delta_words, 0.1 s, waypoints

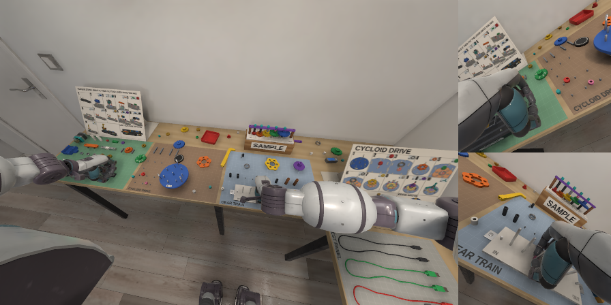R 140 701 323, 0 100 0, 14 0 99, 0, tips 24 43 133, 27 71 135, 9 56 78. L -591 654 405, -1 100 0, -13 0 -99, 0, tips 24 -43 133, 27 -71 135, 9 -54 81. Base. Head 9 50. Camera 710, 0 76 65, 100 0 0

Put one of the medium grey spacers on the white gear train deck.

R down 1 tipaway 0t501506497i501495497m500500500 L right 2 up 16 cw 1 tipright 1t501498499i500504499m500499499 B500500500
